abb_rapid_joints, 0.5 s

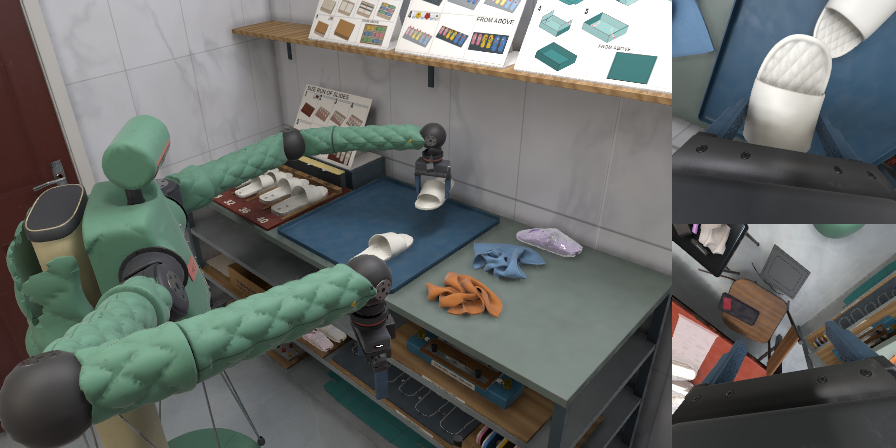R joints 23 115 -17 126 113 -82 26, 491 -553 275, 0 0 -100, 0 100 0, 110. L joints 90 39 -85 71 -92 94 -99, 966 321 156, 1 0 -100, -75 66 0, 92. Torso joints 592. Base. Camera 296 -1325 1043, 17 86 -49, 97 -23 -8
T_ROB_R: MoveAbsJ [22.6,115.0,-16.8,126.0,113.0,-82.3,25.9], vmax, fine, tool0;
T_ROB_R: g_MoveTo 110.0;
T_ROB_L: MoveAbsJ [90.3,39.1,-84.9,71.0,-92.1,94.4,-99.2], vmax, fine, tool0;
T_ROB_L: g_MoveTo 92.5;
Set_torso [592.1];
Set_base [0.0,0.0,0.0];

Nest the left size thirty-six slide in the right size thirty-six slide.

T_ROB_R: MoveAbsJ [22.6,115.0,-16.8,125.6,113.1,-82.5,25.7], vmax, fine, tool0;
T_ROB_L: MoveAbsJ [90.6,55.7,-85.4,90.1,-89.8,95.1,-62.0], vmax, fine, tool0;
T_ROB_L: g_MoveTo 82.8;
Set_torso [589.8];
